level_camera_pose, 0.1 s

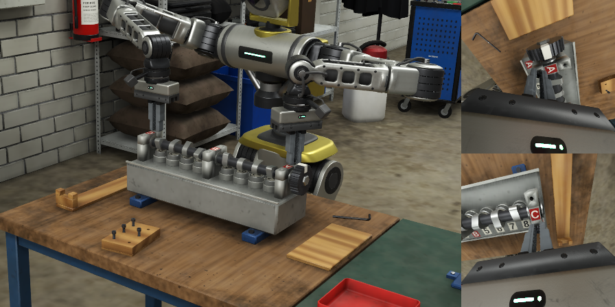R -172 558 1894, 0 100 0, -85 0 52, 9. L 168 557 1665, 0 100 0, -91 0 -40, 9. Base. Camera 738, 1 31 95, 100 -4 0
R457640723500600500415500552009 L542639666500600500409500460009 B500500500

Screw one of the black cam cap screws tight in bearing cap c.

R457640723500600500449500586000 L542639666500600500400500507000
